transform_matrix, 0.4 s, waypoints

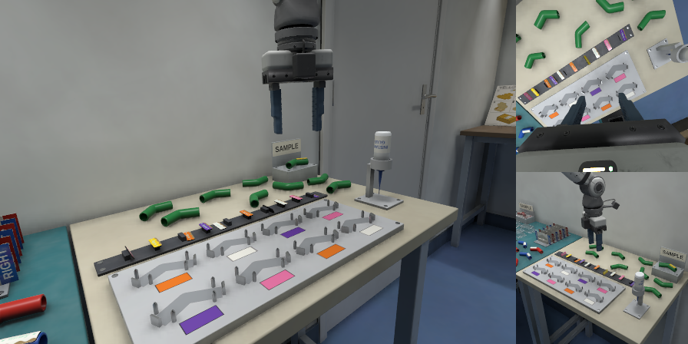R 546 -22 190, 1 -1 -100, -21 -98 1, 61. Camera 113 238 235, 89 -37 -25, -39 -92 -4
matrix: 0.978 -0.211 0.006 0.546 -0.211 -0.977 -0.014 -0.022 0.009 0.013 -1.000 0.190; gripper: 0.061

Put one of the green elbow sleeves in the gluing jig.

matrix: 0.849 -0.528 0.023 0.640 -0.527 -0.849 -0.029 0.099 0.035 0.013 -0.999 0.120; gripper: 0.036
